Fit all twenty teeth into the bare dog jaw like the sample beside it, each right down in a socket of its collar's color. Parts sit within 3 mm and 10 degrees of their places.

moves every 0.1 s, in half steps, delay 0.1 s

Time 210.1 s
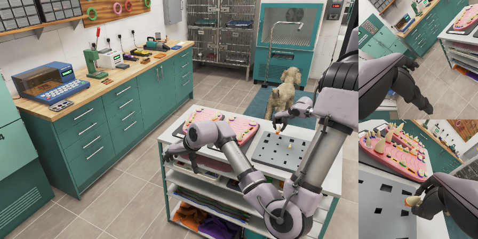C531 R635709558500600500440500580009t514528624i522560625m505544563r488542556l472539552e692644472 L495655427500600500568500427096t515512623i526395624m505394625r484394622l460398603e558632346

R393498566503514500500
R401498561503512500500
R412500555500512500500
R442508539500508500500
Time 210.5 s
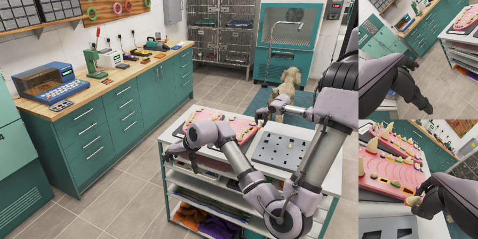C531 R613709571499600500448499585009t514528624i522560625m505544563r488542556l472539552e666643483 L495655427500600500568500427096t515512623i526395624m505394625r484394622l460398603e558632346

R471514518503504500500
hold
R500504500
hold
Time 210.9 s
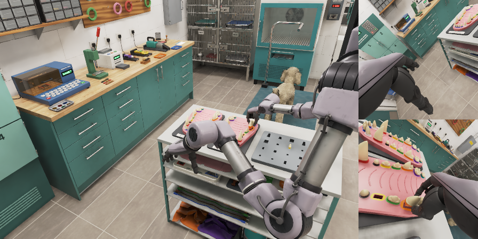C531 R604711577499600501451499587009t514528624i522560625m505544563r488542556l472539552e655638489 L495655427500600500568500427096t515512623i526395624m505394625r484394622l460398603e558632346

hold
hold
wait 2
R500504500499504498500
R500510500498506497500
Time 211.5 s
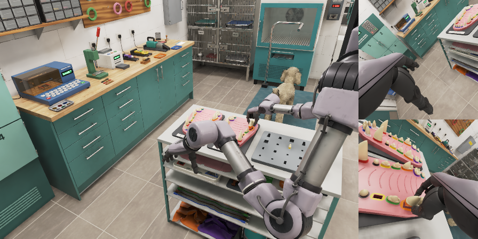C531 R604711577499600501452499587009t514528624i522560625m505544563r488542556l472539552e655638489 L495655427500600500568500427096t515512623i526395624m505394625r484394622l460398603e557632346

R500514500
R500516500
R502516499
R500514500
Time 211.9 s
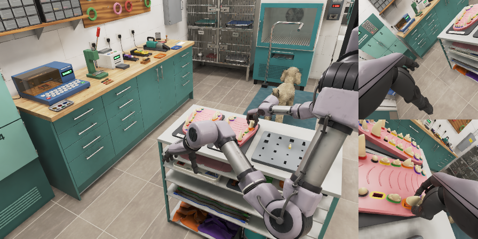C531 R604714577500600500453500589009t514528624i522560625m505544563r488542556l472539552e653638490 L495655427500600500568500427096t515512623i526395624m505394625r484394622l460398603e557632346

R500512500
R500510500
Rt505516496m500501500r500501500l500501499
hold
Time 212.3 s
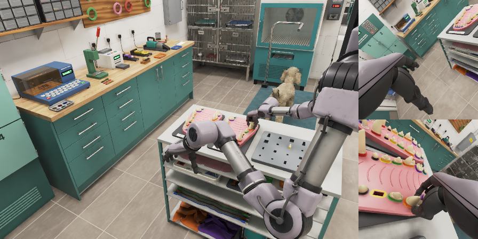C531 R604717577500600500453500589009t514528624i522561625m505544563r488542556l472540552e652637491 L495655427500600500568500427096t515512623i526395624m505394625r484394622l460398603e557632346

hold
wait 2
R500502500t502508498i499492497
Rt499500500i500499500
Rt500499500i500501500
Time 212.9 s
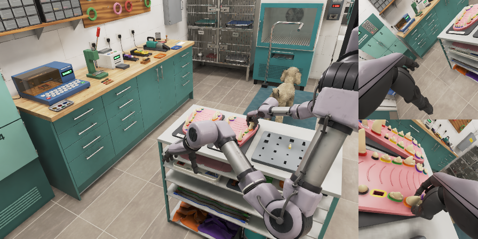C531 R604717577500600500453500588010t515528624i522561625m505545563r488543556l472540551e652637491 L495655427500600500568500427096t515512623i526395624m505394625r484394622l460398603e557632346

hold
Rt501499500i500501500
hold
Rt501495500i501505500m500500501
Rt501494500i501508500m500499505r500498504l500499504
Rt500496500m500500506r500499505
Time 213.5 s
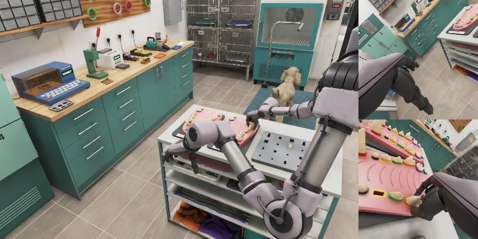C531 R604717577500600500453500589017t515523624i522566626m505545563r488543556l472540551e652637491 L495655427500600500568500427096t515512623i526395624m505394625r484394622l460398603e557632346

R500496500t500499500m500500506r500499505l500499504
R500482500t500501500m500500505r500499505l500499504
R502464499m500499505r500499505l500499504
R507442495r500499504l500499503
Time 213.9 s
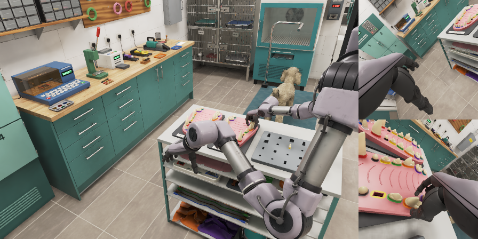C531 R604715577500600500453500589021t515521624i523571626m505545571r489541563l473539557e653637490 L495655427500600500568500427096t515512623i526395624m505394625r484394622l460398603e557632346

R514428485500498500500l500499502
R535444460498494501500
R560470433498490501500
R579490412498486501500
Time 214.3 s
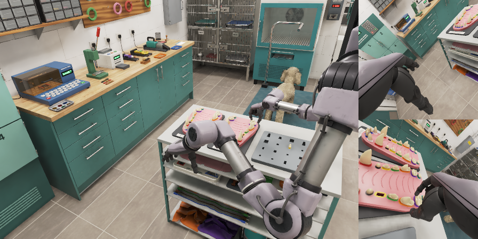C531 R610702571500600500451500587021t515521624i523571626m505544574r489540566l473538559e662642483 L495655427500600500568500427096t515512623i526395624m505394625r484394622l460398603e557632346

R585498403498484501500
R587502401497484502500
R589504400497486502500
R590506402497486502500
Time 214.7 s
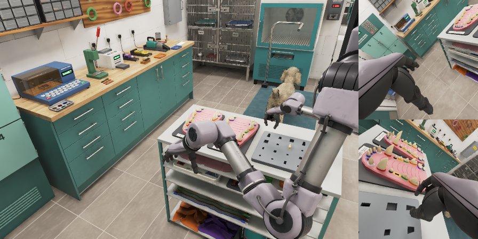C531 R628701550499600499442500581021t515521624i523571626m505544574r489540566l473538559e685646467 L495655427500600500568500427096t515512623i526395624m505394625r484394622l460398603e557632346

R585514405497484502500
R572534419498486501500
R555554439498490501500
R528552468
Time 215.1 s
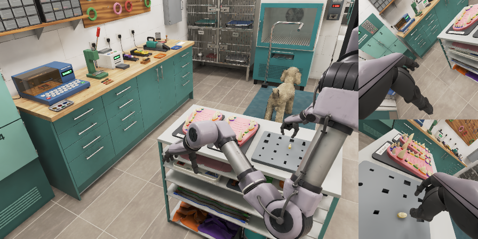C531 R644706532498600498434500575021t515521624i523571626m505544574r489540566l473538559e708640452 L496655427500600500568500427096t515512623i526395624m505394625r484394622l460398603e557632346

R512538489
R502520499
hold
hold
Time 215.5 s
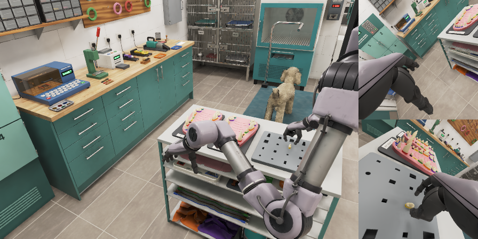C531 R647713529497600498433500574021t515521624i523571626m505544574r489540566l473538559e710640450 L495655427500600500568500427096t515512623i526395624m505394625r484394622l460398603e557632346

hold
hold
R500510500t500503500i500496500
R500520500500500497500t500505500i500495500
R500526500i500495500
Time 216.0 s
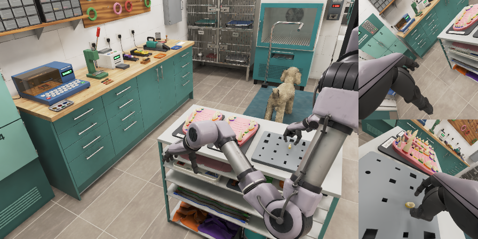C531 R647714529498600498433500574018t515523624i522569626m505544574r489540566l473538559e709640450 L495655427500600500568500427096t515512623i526395624m505394625r484394622l460398603e557632346

R500528500t500504500i500495500
R500522500t500504500i500495500
R500514500t500504500i500495500
Rt500504500i500495500
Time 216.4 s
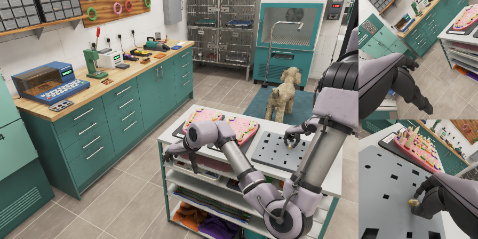C531 R647720529499600498433501574010t515528624i522563626m505544574r489540566l473538559e706641450 L495655427500600500568500427096t515512623i526395624m505394625r484394622l460398603e557632346

R500502500t500504500i500495500
Rt500504500i500494500
Rt500504500i500494500
Rt500502499i500497499
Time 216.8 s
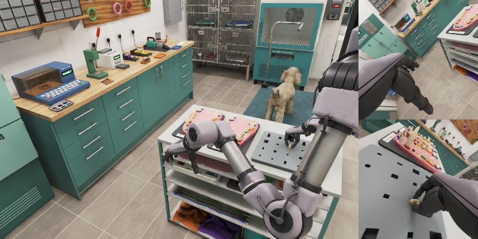C531 R647720529499600498433501574003t515532625i521557626m505544574r489540566l473538559e706641450 L495655427500600500568500427096t515512623i526395624m505394625r484394622l460398603e557632346

R502498499t500509497i499491496m500500499r500500498l500500499
R502484499t502516495i499486493m500500497r500500497l500500497
R500468500t502517494i499484492r500500497
R498454501t503517494i499484493m500500497r500500497l500500497
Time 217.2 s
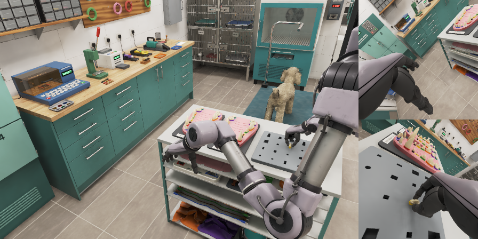C531 R647718529499600498433501574001t514534624i521555625m505544572r489540564l473538557e706641450 L495655427500600500568500427096t515512623i526395624m505394625r484394622l460398603e557632346

R490448507m500500497r500500497l500500498
R463464521500504500500m500500497r500500497l500500498
R433484538501508502500i499483493m500500497r500500497l500500498
R405496550501510502500
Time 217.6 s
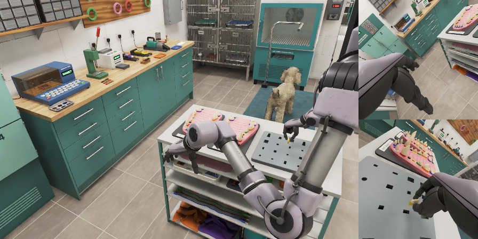C531 R642709532499600498435500576000t513535623i521556625m505544568r489540560l473538555e707641450 L496655427500600500568500427096t515512623i526395624m505394625r484394622l460398603e557632346

R396500557503512500500t505515495m500500497r500501497l500501498
R388500563503514500500
R386500561503514500500m500500497l500501498
R388498563503514500500m500501498r500501499
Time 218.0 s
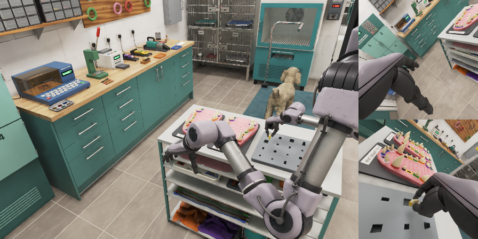C531 R619709544497600500442499581000t514535624i521556625m505544565r488541557l473538552e682647458 L495655427500600500568500427096t515512623i526395624m505394625r484394622l460398603e558632346

R386498561504514502500
R396498557504512502500m500501499r500501499l500501499
R408500550503512500500
R437506535
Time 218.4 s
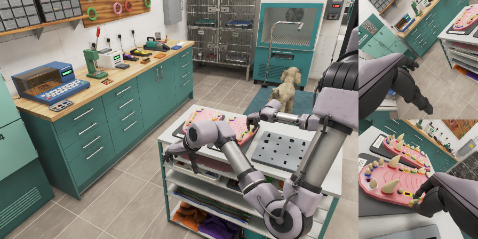C531 R595709557497600502450497587001t514535624i521556625m505545563r488542556l472539551e657644470 L495655427500600500568500427096t515512623i526395624m505394625r484394622l460398603e558632346

R468514518501504502500
R491514504
hold
hold
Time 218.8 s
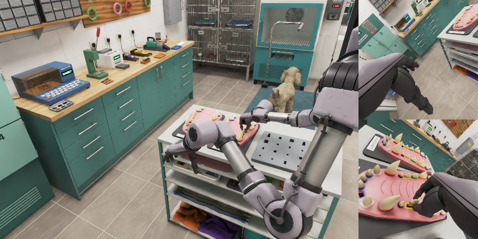C531 R588711561496600502453496588001t514535624i521556625m505545563r488543555l472540551e648640477 L495655427500600500568500427096t515512623i526395624m505394625r484394622l460398603e558632346

hold
Rt506516495l500501500
hold
hold
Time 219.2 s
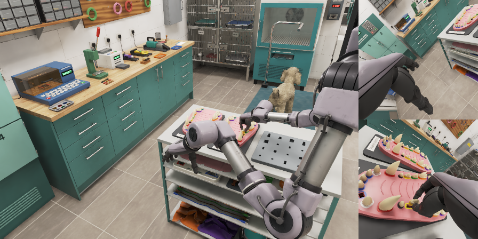C531 R588711561496600502453496588001t515534624i521556626m505545563r488543555l472540551e648640477 L495655427500600500568500427096t515512623i526395624m505394625r484394622l460398603e557632346

R502504499500502500500
R503508500498504501500
R502514499
R500516500
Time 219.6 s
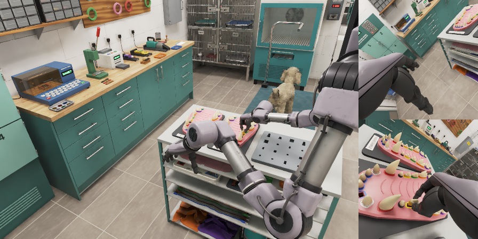C531 R589712561496600502454497589001t516534624i521556626m505545563r488543555l472541551e648640477 L495655427500600500568500427096t515512623i526395624m505394625r484394622l460398603e557632346

R502518499
R500516500
R500514500
R500510500
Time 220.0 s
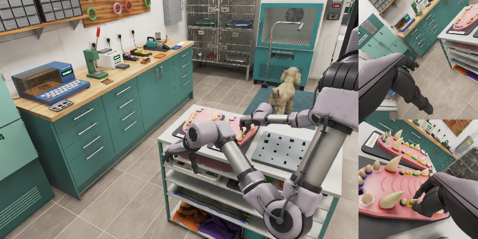C531 R589716561496600502454497589001t515534624i521556626m505545563r488543555l472541551e647640478 L495655427500600500568500427096t515512623i526395624m505394625r484394622l460398603e557632346

R502506499
hold
hold
hold
hold
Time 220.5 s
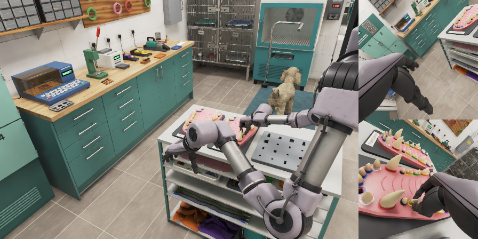C531 R589717561496600502454496589001t515534624i521556626m505545563r488543555l472541551e647640478 L495655427500600500568500427096t515512623i526395624m505394625r484394622l460398603e557632346

R500502500t502508498i499491497
Rt500499500i500499500
Ri500501500
hold
Rt501500500
Rt500499500i500501500
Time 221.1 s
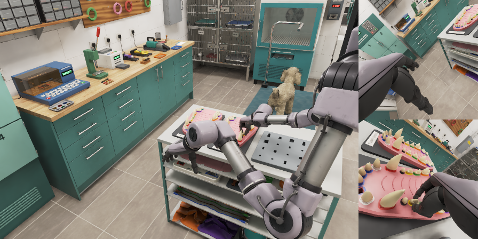C531 R589717561496600502454497589004t515533624i521558626m505545563r488543555l472541551e647639479 L495655427500600500568500427096t515512623i526395624m505394625r484394622l460398603e557632346

Rt500495500i500505500m500500501r500500501
Rt500490500i501511499m500499505r500498505l500499504
Rt500492500m500499506r500497506
Rt500496500i500505500m500500506r500498506l500499504
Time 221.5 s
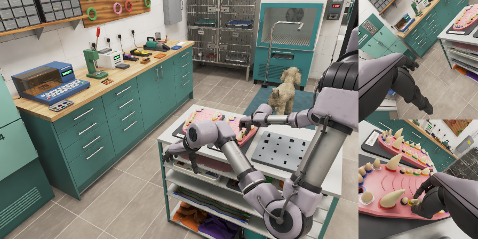C531 R589717561496600502454497589011t515528624i522563626m505545564r488542557l472540552e647639479 L495655427500600500568500427096t515512623i526395624m505394625r484394622l460398603e557632346

Rt500500501m500500506r500500505l500499504
Rt500501500m500499505r500500504l500499504
Rl500499503
Rl500499502
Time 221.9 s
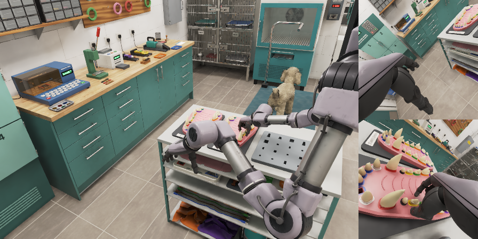C531 R589717561496600502454497589017t515524625i522568626m505544572r489540564l473539557e647639479 L495655427500600500568500427096t515512623i526395624m505394625r484394622l460398603e557632346

Rm500500501r500500501
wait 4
R500498500
R500490500
R500482500
R500464500
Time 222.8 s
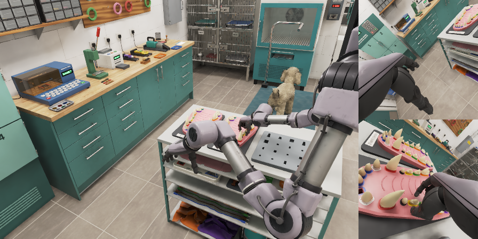C531 R589716561496600502454497589016t515525624i522568626m505543574r489540566l473538559e647640478 L495655427500600500568500427096t515512623i526395624m505394625r484394622l460398603e557632346

R500442500
R500428500
R500426500
R500438500
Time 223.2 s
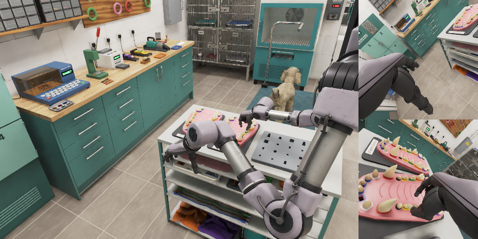C531 R589705561495600502455496589016t515525624i522568626m505543574r489540566l473538559e649641475 L495655427500600500568500427096t515512623i526395624m505394625r484394622l460398603e557632346

R500454500
R500476500
R500492500
hold
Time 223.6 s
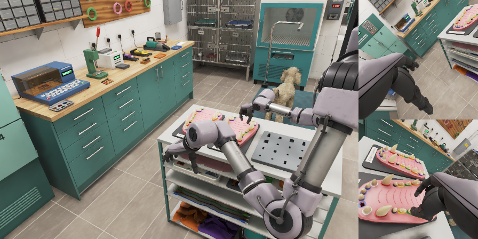C531 R589694561496600502454496589016t515525624i522568626m505543574r489540566l473538559e649642473 L495655427500600500568500427096t515512623i526395624m505394625r484394622l460398603e557632346

hold
hold
B500501501
B501509511
B501524528
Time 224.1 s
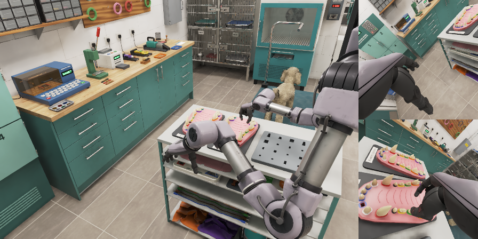C531 R588694561496600502454497589016t515525624i522568626m505543574r489540566l473538559e649642473 L495655426500600500569500427096t515512623i526395624m505394625r484394622l460398603e557632346

B500537544
B499544553
B499541550
B500529536
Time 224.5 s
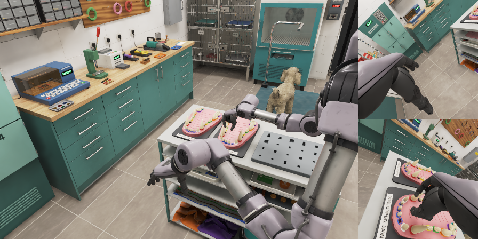C531 R557694541495600501443497582016t515525624i522568626m505543574r489540566l473538559e632642464 L483655395500600500578500437096t515512623i526395624m505394625r484394622l460398603e556632327

B500514517
hold
hold
hold
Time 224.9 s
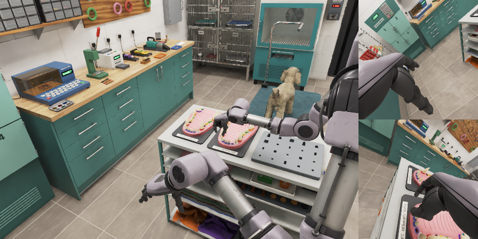C531 R547694533496600501439497579016t515525624i522568626m505543574r489540566l473538559e622642458 L480655384500600500580500441096t515512623i526395624m505394625r484394622l460398603e556632315

hold
hold
hold
R514496492500506500500
R536494485500512500500
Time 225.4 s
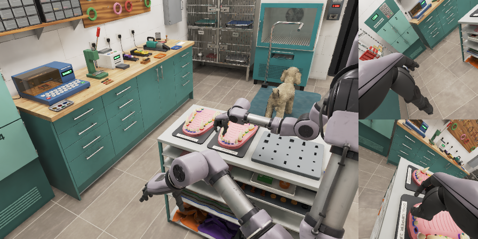C531 R547694533495600501439497579016t515525624i522568626m505543574r489540566l473538559e623642458 L480655384500600500580500441096t515512623i526395624m505394625r484394622l460398603e556632316

R567498470499522498500
R592502457499532498500
R606504449499538498500
R615506448499540498500
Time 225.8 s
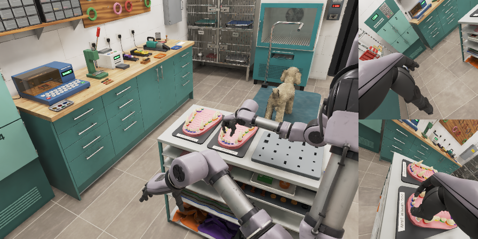C531 R560693528496600501452497588016t515525624i522568626m505543574r489540566l473538559e632645449 L480655384500600500580500441096t515512623i526395624m505394625r484394622l460398603e556632316

R613508449499540498500
R613510449500540497500
R612510447499540498500
R613512449499540498500
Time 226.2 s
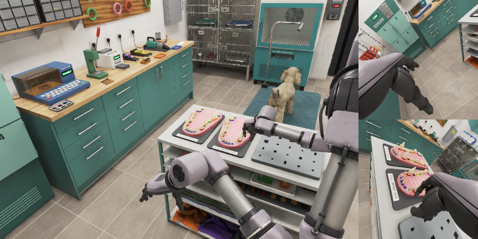C531 R585695516497600502481498598016t515525624i522568626m505543574r489540566l473538559e649646433 L480655384500600500580500441096t515512623i526395624m505394625r484394622l460398603e556632316

R615514448499540498500
R615516448499540498500
R612518450499540498500
R612518450499540498500
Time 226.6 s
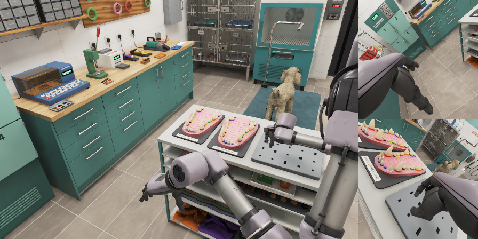C531 R610698505498600502511498599016t515525624i522568626m505543574r489540566l473538559e665642420 L480655384500600500580500441096t515512623i526395624m505394625r484394622l460398603e556632316

R613520449499540498500
R615520448499540498500
R613522449499540498500
R609524450497538500500
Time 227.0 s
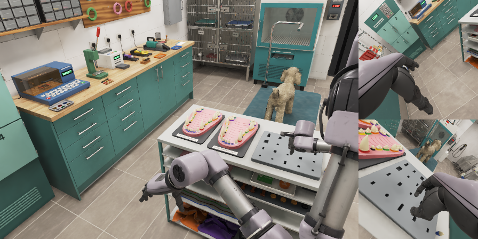C531 R635702494499600502540499592016t515525624i522568626m505543574r489540566l473538559e680635412 L480655384500600500580500441096t515512623i526395624m505394625r484394622l460398603e556632316

R609524450497538500500
R610526451499538498500
R601528455499536498500
R584530463499530498500
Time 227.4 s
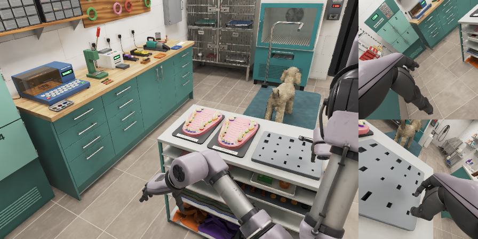C531 R659707483499600501564500577016t515525624i522568626m505543574r489540566l473538559e694626408 L480655384500600500580500441096t515512623i526395624m505394625r484394622l460398603e556632316

R551530476499520498500
R525528487
R506518498500502500500
hold
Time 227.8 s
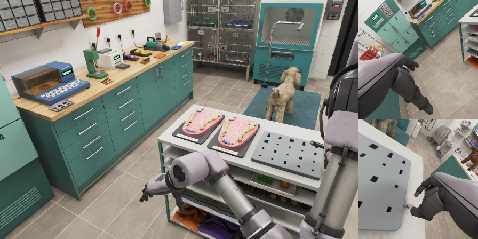C531 R672713477500600500576500566016t515525624i522568626m505543574r489540566l473538559e699622409 L480655384500600500580500441096t515512623i526395624m505394625r484394622l460398603e556632316

hold
hold
hold
R502510499498498501500t500503500i500496500
R503522498498494501500t500504500i499494500
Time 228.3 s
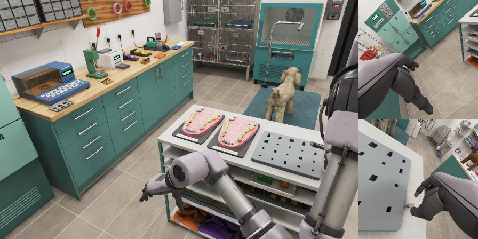C531 R672714477500600500576500565016t515525624i522568626m505543574r489540566l473538559e699622409 L480655384500600500580500441096t515512623i526395624m505394625r484394622l460398603e556632316

R503528500500494500500t500504500i499494500
R501528502500496500500t500504500i499494500
R500522500t500504500i499494500
R502514499i500494499
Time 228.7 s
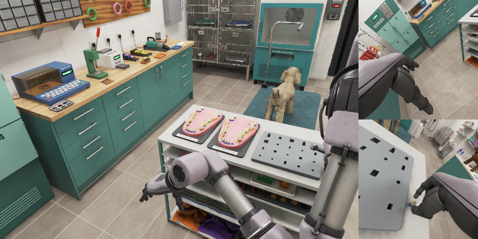C531 R673720477500600500573501568008t515529624i522561626m505543574r489540566l473538559e698624411 L480655384500600500580500441096t515512623i526395624m505394625r484394622l460398603e556632316

Rt500504500i499493499
R498502501t500502500i500497500
Rt501506498i500494498m500500499r500500499
R500498500t501512496i499489495m500500497r500500497l500500498
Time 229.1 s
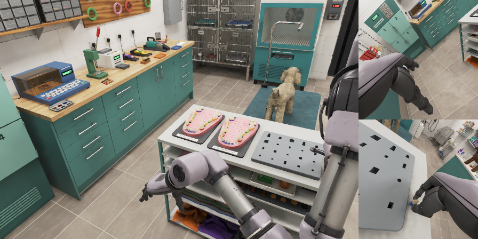C531 R673721477500600500573501568003t515532625i521556626m505543574r489540566l473538559e698624411 L480655384500600500580500441096t515512623i526395624m505394625r484394622l460398603e556632316

R500486500t502517494i499484492
R498470501m500500497r500500497l500500497
R484444509500498500500i499484493m500500497r500500497
R463428521500496500500t505516495m500500497r500500497l500500498
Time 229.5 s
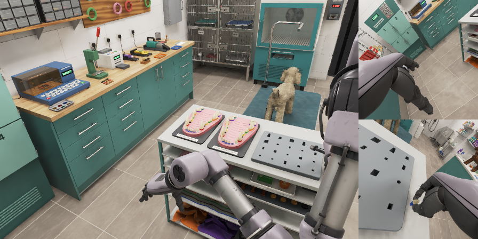C531 R672718477500600500573501568000t513534624i521555625m505544571r489540563l473538557e699623410 L480655384500600500580500441096t515512623i526395624m505394625r484394622l460398603e556632316

R433432538502494499500m500500497r500500497l500500498
R409448552502490499500
R395470563502490499500m500500497r500501497l500501498
R395490563502490499500
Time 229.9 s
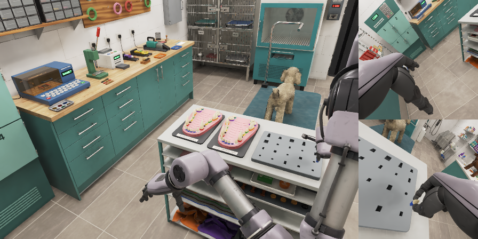C531 R659704485500600500570500572000t513534624i521555625m505544567r489540559l473538555e693627410 L480655384500600500580500441096t515512623i526395624m505394625r484394622l460398603e556632316

R390498563502488499500m500500497l500501498
R394500561500490500500m500501498r500501499l500501498
R392500565501490502500
R393500564503488500500
